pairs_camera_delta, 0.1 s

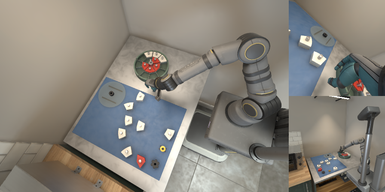R 39 -43 832, 9 36 93, -78 -55 28, 17, tips 12 19 104, 13 60 105, 6 37 62. Base. Camera 855, -10 -36 -93

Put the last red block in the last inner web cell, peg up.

position x=-10 y=+47 z=-18 rotation rx=-1.8 ry=-4.3 rz=-11.6 grip=-1 thumb thumb_x=+0 thumb_y=+0 thumb_z=+0 index index_x=+0 index_y=+0 index_z=+0 middle middle_x=+0 middle_y=+0 middle_z=+0 | base forward=+0 left=+0 turn_left=+0.0
